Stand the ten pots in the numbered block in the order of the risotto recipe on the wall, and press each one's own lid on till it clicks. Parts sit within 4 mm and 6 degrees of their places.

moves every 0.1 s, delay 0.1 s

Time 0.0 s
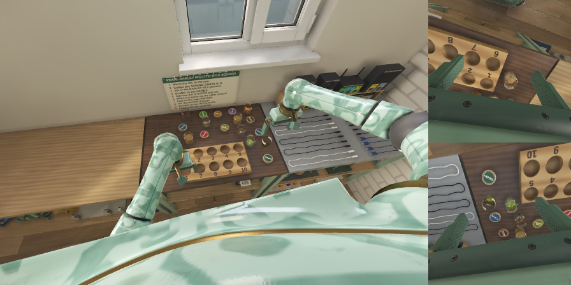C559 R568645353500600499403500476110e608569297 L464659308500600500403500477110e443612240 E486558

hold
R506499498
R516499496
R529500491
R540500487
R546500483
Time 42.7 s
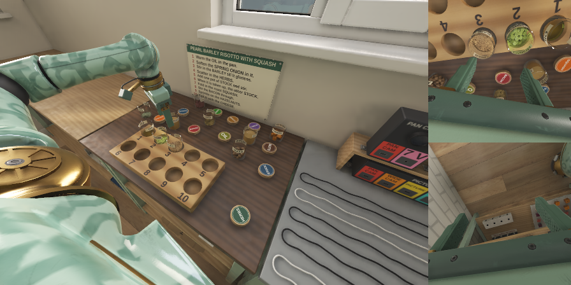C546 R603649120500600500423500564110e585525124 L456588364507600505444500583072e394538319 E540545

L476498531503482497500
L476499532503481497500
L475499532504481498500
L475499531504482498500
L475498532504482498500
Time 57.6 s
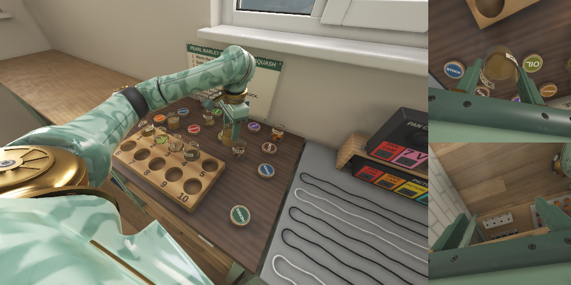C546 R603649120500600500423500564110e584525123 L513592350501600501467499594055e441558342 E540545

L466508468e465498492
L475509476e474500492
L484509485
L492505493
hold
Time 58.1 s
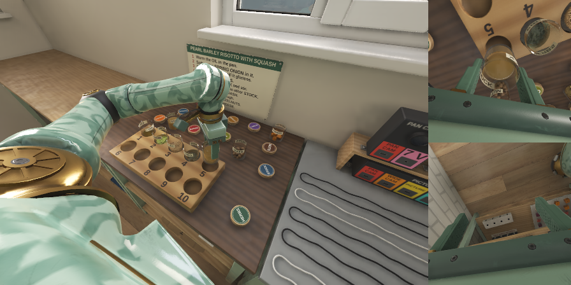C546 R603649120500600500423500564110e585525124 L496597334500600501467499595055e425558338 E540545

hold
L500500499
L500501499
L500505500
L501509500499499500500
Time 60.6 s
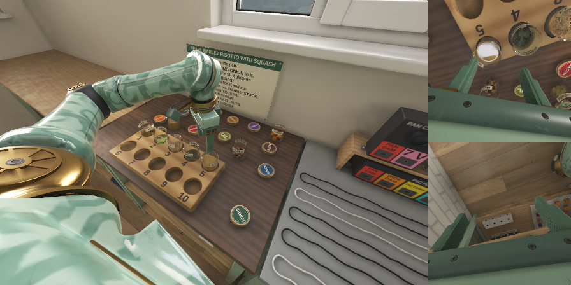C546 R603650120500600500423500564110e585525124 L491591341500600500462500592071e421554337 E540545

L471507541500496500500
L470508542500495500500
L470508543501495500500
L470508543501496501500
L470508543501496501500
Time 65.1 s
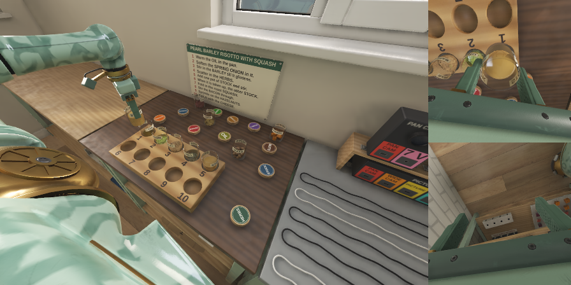C546 R603649120500600500423500564110e584525124 L426586368499600501443499582055e388525310 E540545

L472523469e487491470
L482524481
L491520491
L497512497
hold
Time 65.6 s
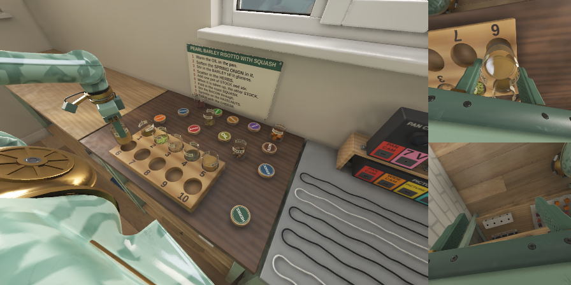C546 R603649120500600500423500564110e585525124 L416597357500600500443500582055e382520297 E540545

hold
hold
L501504500
L502509500
L502513500
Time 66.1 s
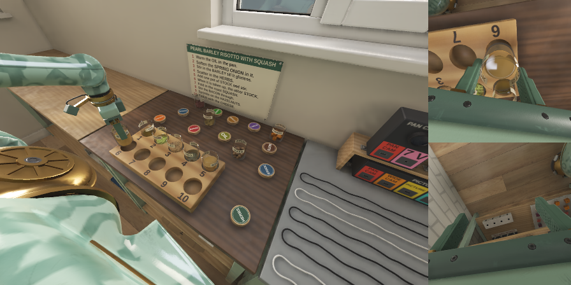C546 R603649120500600500423500564110e585525124 L416599357500600500443500582055e382520297 E540545

L501514499
L500514500
L500514500
L500512500
L499509500
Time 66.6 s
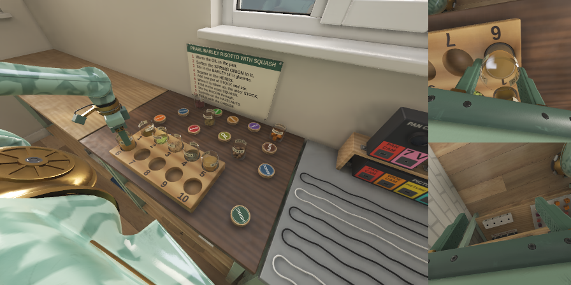C546 R603649120500600500423500564110e585525123 L416607357500600500443500582055e383522299 E540545

L499504500
L500501499
hold
hold
L500500500500500500513
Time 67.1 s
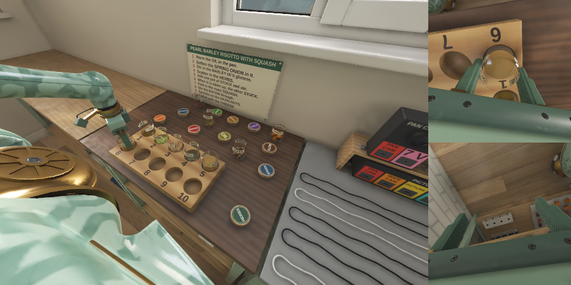C546 R603649120500600500423500564110e585525124 L416609357500600500443500582055e383523300 E540545

hold
hold
hold
L500498500
L501489500
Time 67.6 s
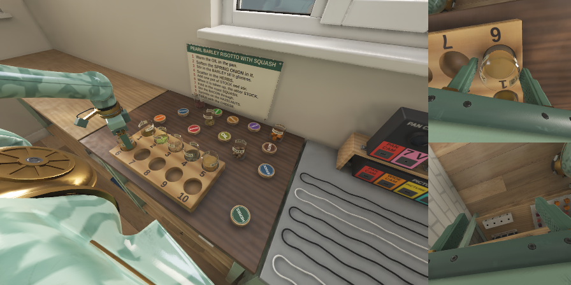C546 R603649120500600500423500564110e585525124 L416609357500600500443500582068e383523300 E540545

L502477500501500499500
L506464500501500498500e497493489
L513456501502499497500e498493491
L523463503502499497500
L533476505501499497504
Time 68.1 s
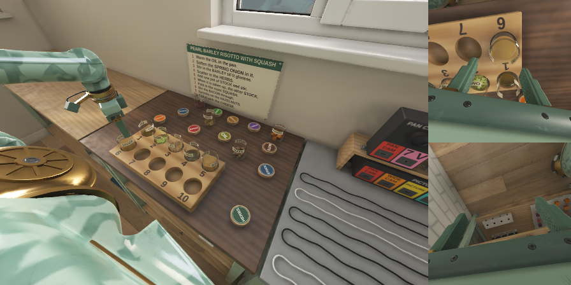C546 R603649120500600500423500564110e585525124 L419595357502600502442500582068e382520296 E540545

L543491506501499497500
L549499508502499497500
L553503508502499497500
L555504507502499497500
L555504507502499497500
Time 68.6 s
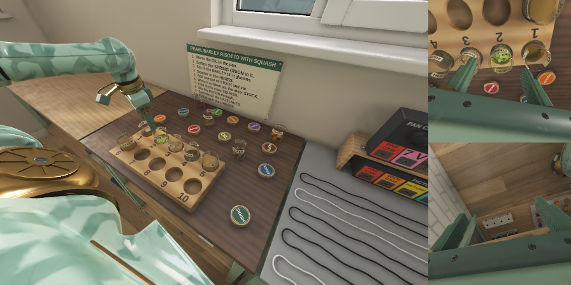C546 R603650120500600500423500564110e585525124 L445590361507600506441500581072e387524308 E540545

L554504507502499497500
L554504508502499497500
L555504508503499496500
L555504507503499496500e539537529
L554503507502499497500
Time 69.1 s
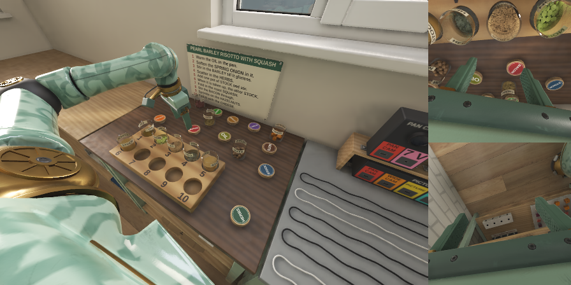C546 R603649120500600500423500564110e585525123 L474592365513599510439500579072e401546326 E540545

L554503507502499497500
L554504507503499497500
L554504507503499497500
L554503507503499497500
L554504507503499497500
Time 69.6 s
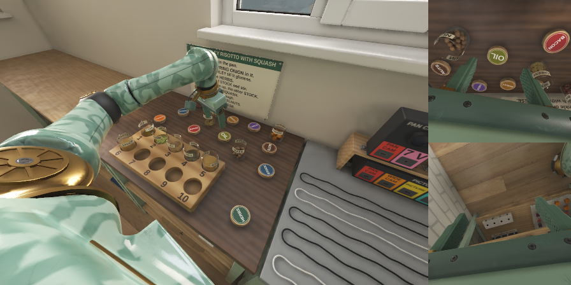C546 R603649120500600500423500564110e585525124 L503594369518597514437500578072e425559338 E540545

L553504508503499497500
L553504508503499497500
L553504507503499496500
L553504507503499496500
L553504508503499497500
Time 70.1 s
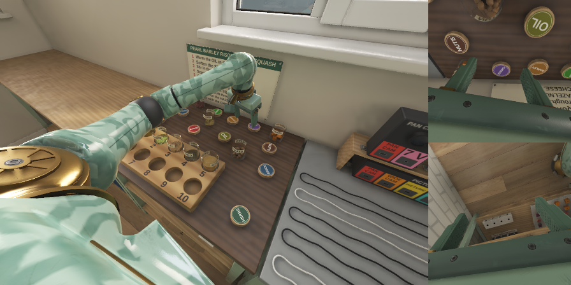C546 R603649120500600500423500564110e584525124 L532596373523596519436500577072e452564341 E540545

L553504508503498497500
L553504508504498496500
L551504508504499496500
L547505508503499497500
L535508507
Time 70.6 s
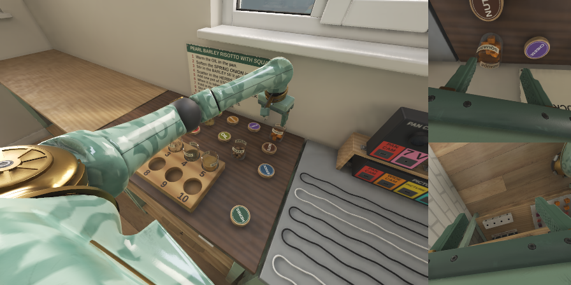C546 R603649120500600500423500564110e585525124 L561598377527593524434500575072e479562336 E540545

L521510505502500499500
L509507503
hold
hold
L499500501500500499500
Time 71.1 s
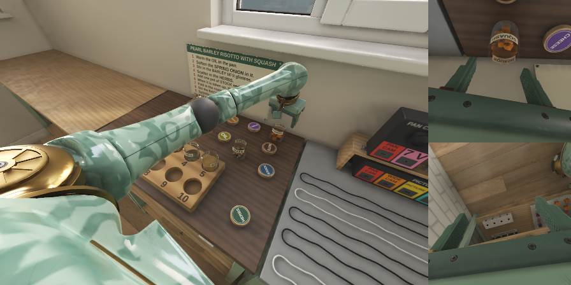C546 R603649120500600500423500564110e584525124 L569601378528593525434499575072e491559331 E540545

hold
L499501500
L499506501
L498512502
L499518502
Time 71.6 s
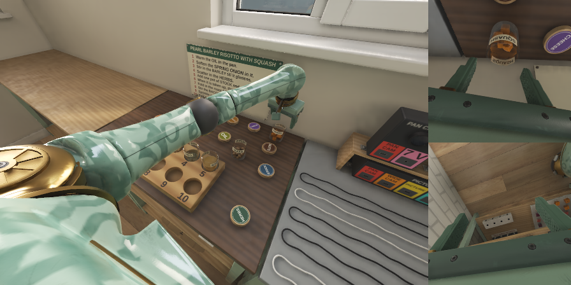C546 R603649120500600500423500564110e584525124 L569602378528593525434500575072e490560331 E540545

L499522501
L499520500
L499514500
L499509500
L500504500
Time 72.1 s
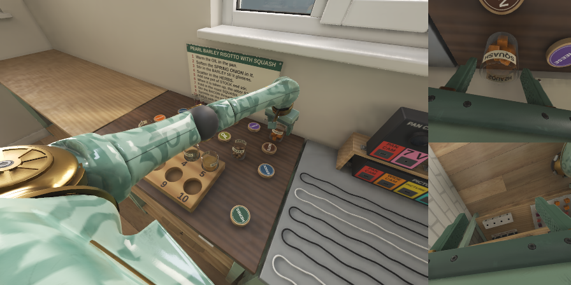C546 R603649120500600500423500564110e584525124 L569612379528593525434500575072e490564330 E540545

hold
hold
L500499500500499500468
hold
L499500500500500500500
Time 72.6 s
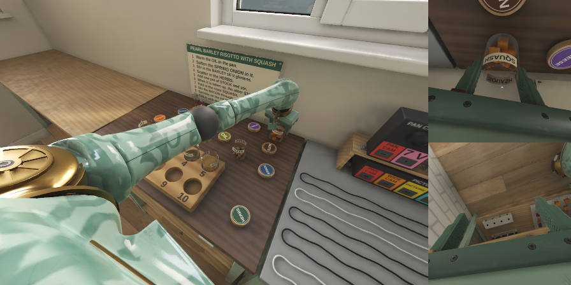C546 R603649120500600500423500564110e584525124 L569613379528593525433500574055e491564330 E540545

hold
hold
hold
hold
L498488499
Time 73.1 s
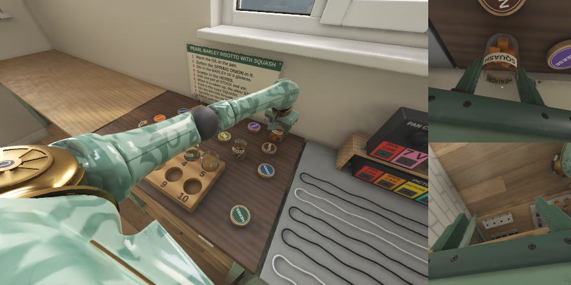C546 R603649120500600500423500564110e584525124 L569613379528593525433500574055e490564330 E540545

L494476498499501500500
L484464496499503500500
L472460492500505500500
L461465490500506500500
L454473489499506500500
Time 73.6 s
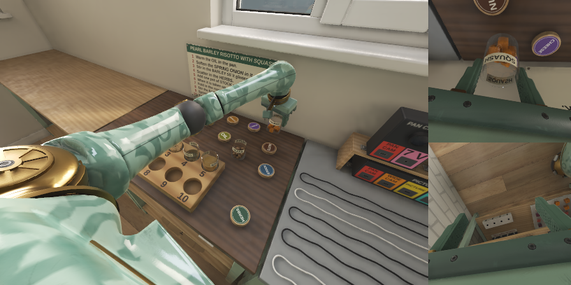C546 R603649120500600500423500564110e584525124 L560598377530592524437500578055e482563334 E540545

L449481488499506500500
L447487487499506501500
L445492486499506501500
L445494486499506501500
L445496486499506500500
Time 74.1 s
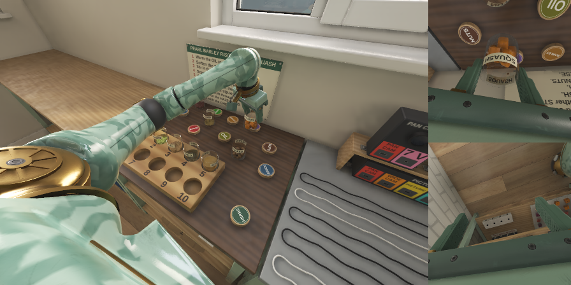C546 R603649120500600500423500564110e584525123 L533590370532592521446500584055e454565340 E540545

L445497486499506500500
L444497486499506500500
L444496487500506500500
L444496487500506500500
L444497487499505500500
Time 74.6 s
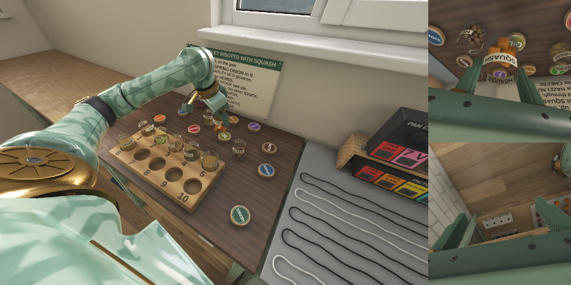C546 R603649120500600500423500564110e584525123 L507588364534592517454500589055e422561336 E540545

L444497487499505501500
L444496486500506501500
L445495486500506500500e456418455
L445495487500506500500e467423450
L444496488501506500500e476443449
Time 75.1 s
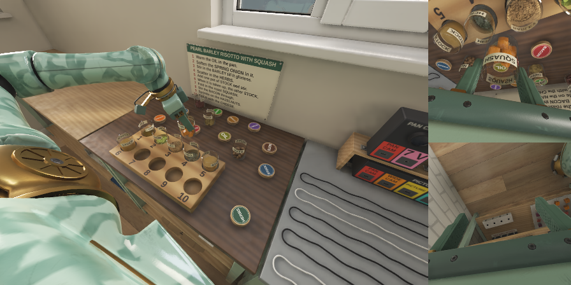C546 R603649120500600500423500564110e585525123 L477587356535593513464500593055e393532318 E540545

L443498488501505500500e481463450
L443502487500505500500
L445506487500506500500
L448512488500506501500
L454519489499505501500
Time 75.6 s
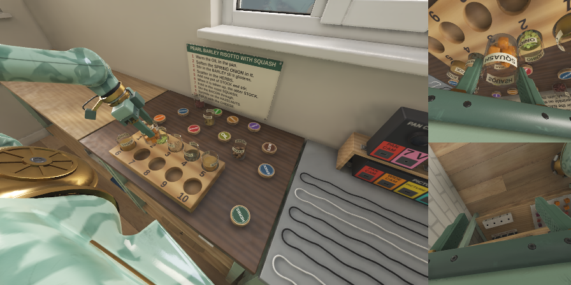C546 R603649120500600500423500564110e584525123 L445588349537592510475500597055e382513292 E540545

L469522492499503501500
L484520496
L494512498
hold
hold
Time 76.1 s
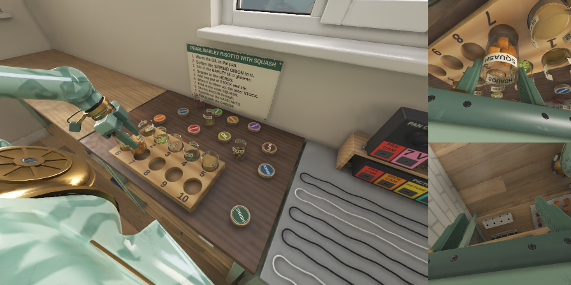C546 R603649120500600500423500564110e584525123 L434597346537593507479501598055e380515285 E540545

hold
L501504500
L501509500501501500500
L501513500
L500514500
L500515500
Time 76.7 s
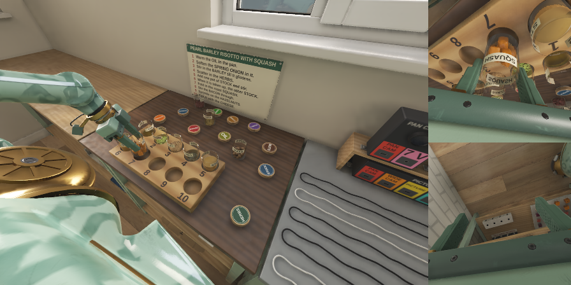C546 R603649120500600500423500564110e584525123 L434600346537593508480500598055e379516287 E540545

L500515500
L499513500
L499509500
L500504500
L500501500500500501500
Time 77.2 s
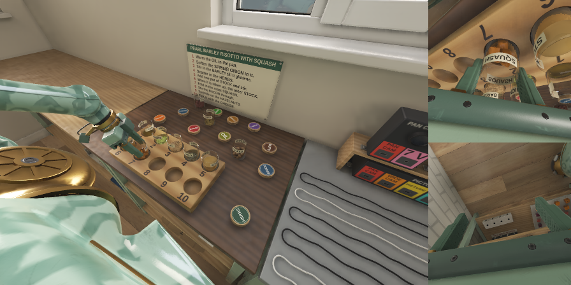C546 R603649120500600500423500564110e584525124 L434608346537593508480500598055e380519290 E540545

hold
hold
L499501500500500500513
L499499500
L500492500
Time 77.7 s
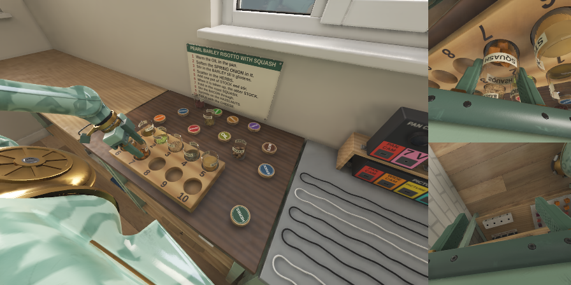C546 R603649120500600500423500564110e584525124 L434608346537593508480500598066e380519291 E540545

L500483499
L500473499
L500467500
L501472500
L501481500
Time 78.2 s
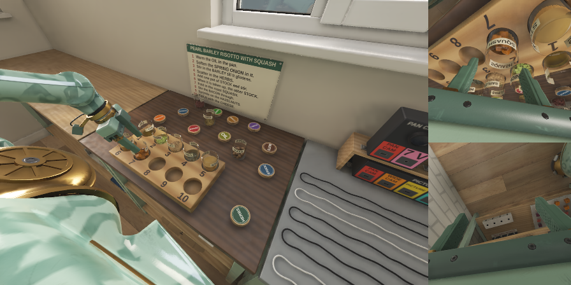C546 R603649120500600500423500564110e584525124 L434598346536593508480500598068e380515286 E540545

L500490500e498501495
hold
hold
hold
hold
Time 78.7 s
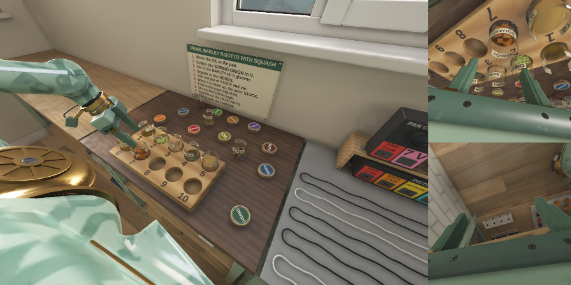C546 R603649120500600500423500564110e584525124 L434593346536593508480500598068e380514284 E540545

B499503500
B499507499
B498513498
B496518497
B495523496
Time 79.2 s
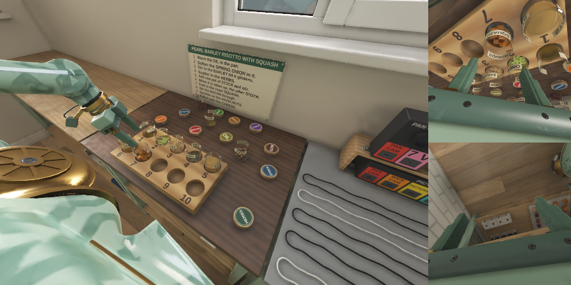C546 R603649120500600500423500564110e585525123 L434593346536593508480500598068e380514283 E540545

B494527495
B494532494
B493536494
B492540494
B491544493
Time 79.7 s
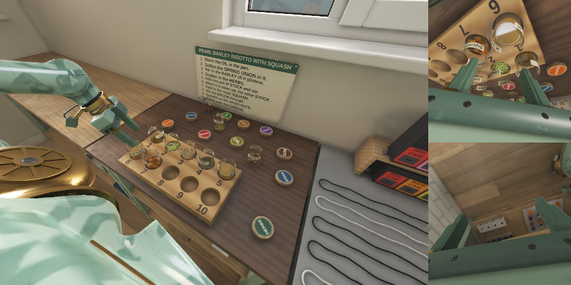C546 R603649120500600500423500564110e586525123 L434593346536593508480500598068e381514283 E540545

B491546492
B490548492
B490550492
B490552491
B490552491
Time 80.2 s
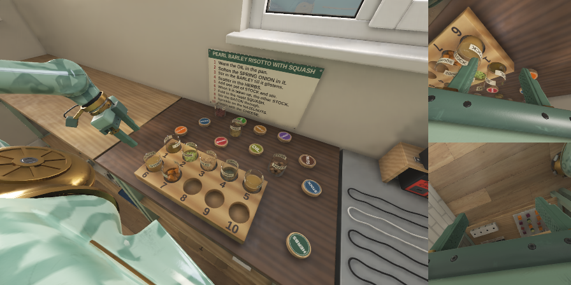C546 R603649120500600500423500564110e584525124 L434593346536593508480500598068e379514284 E540545

B490552491
B490552492
B490552492
B490550492
B490547492
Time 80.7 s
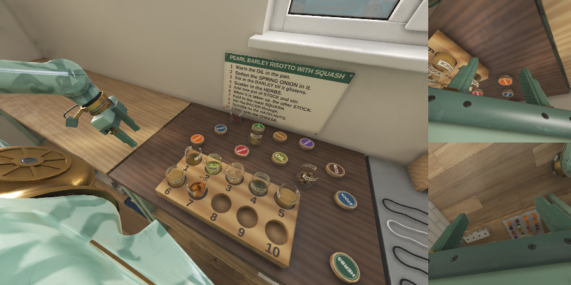C546 R603649120500600500423500564110e587525122 L434593346536593508480500598068e382514282 E540545

B491545492
B492542493
B492539493
B493534494
B494531495
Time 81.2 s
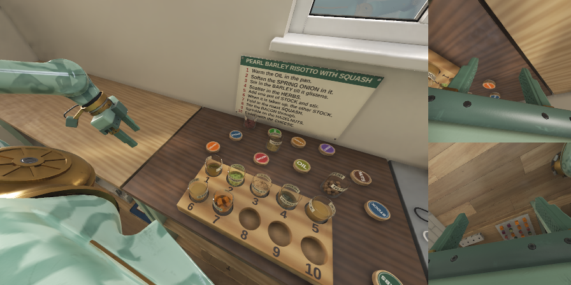C546 R603649120500600500423500564110e587525123 L434593346536593508480500598068e381514283 E540545

B495526496
B496521496
B497516497
B497511498
B498506499
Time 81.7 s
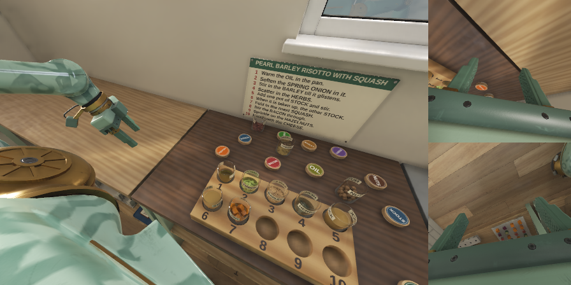C546 R603649120500600500423500564110e585525123 L434593346536593508480500598068e380514284 E540545

hold
hold
hold
Le497507499
Le493518496
